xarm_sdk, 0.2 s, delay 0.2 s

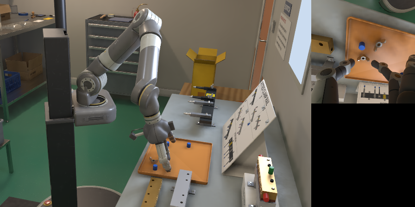R 266 -510 42, 32 -11 -94, 33 94 0, 47, tips 0 -36 176, 30 124 158, 0 34 178, -30 124 157. Base. Camera -148 -1534 730, 30 87 -38, 95 -31 5
arm.set_servo_cartesian([266.1, -510.2, 42.2, -180.0, 19.8, 160.8])
arm.set_gripper_position(260)
arm.move_thumb(0.0, -36.1, 176.1)
arm.move_index(30.3, 123.5, 158.1)
arm.move_middle(0.0, 33.8, 177.8)
arm.move_ring(-30.3, 124.4, 156.9)
base.move(0.0, 0.0, 0.0)

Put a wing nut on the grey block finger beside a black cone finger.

arm.set_servo_cartesian([266.4, -510.2, 30.3, -179.9, 19.8, 160.8])
arm.move_thumb(0.0, -36.3, 176.1)
arm.move_index(30.3, 125.3, 157.0)
arm.move_middle(0.0, 34.2, 177.9)
arm.move_ring(-30.3, 124.0, 157.6)
base.move(0.1, 0.0, 0.0)
